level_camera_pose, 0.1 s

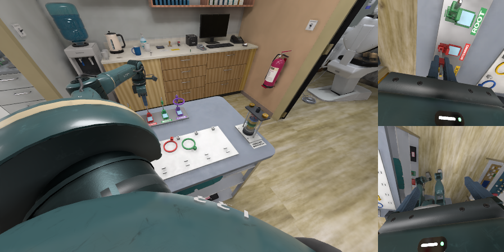R 388 186 -23, 0 100 0, 69 0 -72, 110. L -264 431 650, 0 100 0, 33 0 -94, 12. Base. Head 46 44. Camera 545, 0 69 72, 100 0 0
R597547244500600500569500428110 L434608413500600500533500406012 B500500500 E500500

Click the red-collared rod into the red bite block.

L434609413500600500533500406000
